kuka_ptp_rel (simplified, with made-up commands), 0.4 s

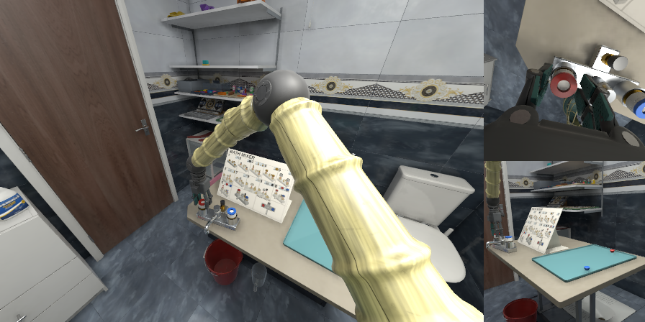R joints 125 -13 34 84 -29 -46 73, 747 199 101, 1 1 -100, -36 -93 -1, 53. Torso joints 630. Base. Camera 141 0 703, 86 0 -51, 0 -100 0

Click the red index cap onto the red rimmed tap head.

PTP_REL {A1 5.56, A2 5.99, A3 -0.14, A4 7.93, A5 -0.81, A6 0.60, A7 -1.44}
